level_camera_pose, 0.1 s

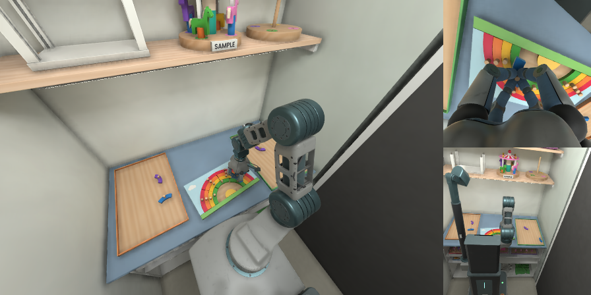R 88 705 451, 0 100 1, -98 0 -19, 7, tips 0 -13 156, 13 0 157, 0 13 157, -13 0 157. Base. Camera 788, 0 73 69, 100 0 0
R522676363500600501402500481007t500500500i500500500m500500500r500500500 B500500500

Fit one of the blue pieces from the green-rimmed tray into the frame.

R520677358500600500405500470000t500508496i484500492m500485491r516500492
